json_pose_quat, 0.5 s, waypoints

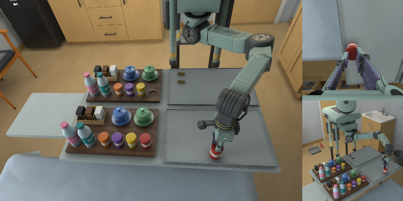R 812 111 101, 0 0 -100, -100 -4 0, 21. Base. Camera 1206 -3 804, -63 -19 -76, -18 98 -10
{"arm": {"position": [0.812, 0.111, 0.101], "rotation": [0.000, -0.721, 0.693, 0.003], "gripper": 0.021}, "base": [0.000, 0.000, 0.000]}

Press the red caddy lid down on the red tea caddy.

{"arm": {"position": [0.812, 0.111, 0.086]}}
